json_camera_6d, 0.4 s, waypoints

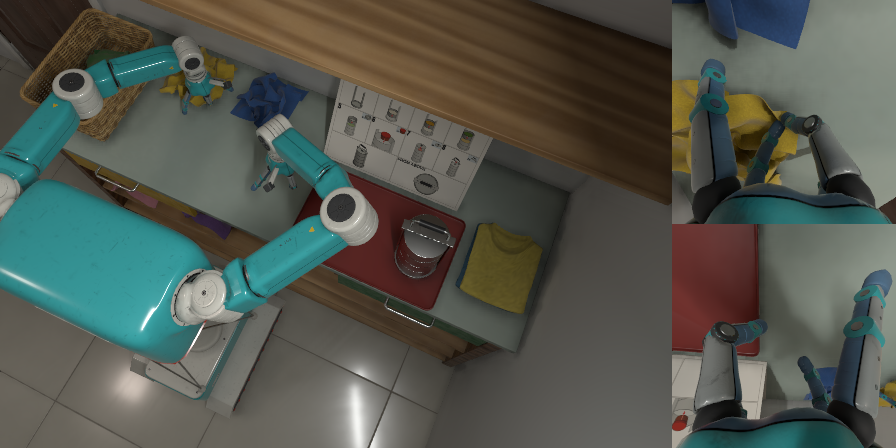R -131 -129 1327, 1 34 94, -44 -84 31, 52, tips 0 -33 123, 92 0 112, 0 33 123, -96 0 109. L -390 -375 1528, 0 35 94, 51 80 -30, 0, tips 0 5 123, 79 0 121, 0 -8 123, -76 0 121. Base. Camera 1330, 0 -34 -94
{"right": {"position": [-0.131, -0.129, 1.327], "rotation": [-0.899, 0.417, -0.137, -0.438, -0.844, 0.308], "gripper": 0.052, "thumb": [0.000, -0.033, 0.123], "index": [0.092, 0.000, 0.112], "middle": [0.000, 0.033, 0.123], "ring": [-0.096, 0.000, 0.109]}, "left": {"position": [-0.390, -0.375, 1.528], "rotation": [0.858, -0.484, 0.175, 0.514, 0.804, -0.299], "gripper": 0.000, "thumb": [0.000, 0.005, 0.123], "index": [0.079, 0.000, 0.121], "middle": [0.000, -0.008, 0.123], "ring": [-0.076, 0.000, 0.121]}, "base": [0.000, 0.000, 0.000]}

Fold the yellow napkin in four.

{"right": {"position": [-0.131, -0.129, 1.327], "rotation": [-0.899, 0.417, -0.137, -0.438, -0.844, 0.308], "gripper": 0.052, "thumb": [0.000, -0.032, 0.123], "index": [0.096, 0.000, 0.108], "middle": [0.000, 0.033, 0.123], "ring": [-0.097, 0.000, 0.108]}, "left": {"position": [-0.392, -0.374, 1.507], "rotation": [0.857, -0.484, 0.175, 0.515, 0.803, -0.300], "gripper": 0.000, "thumb": [0.000, -0.022, 0.101], "index": [0.080, 0.000, 0.120], "middle": [0.000, 0.030, 0.089], "ring": [-0.076, 0.000, 0.122]}, "base": [0.000, 0.000, 0.000]}
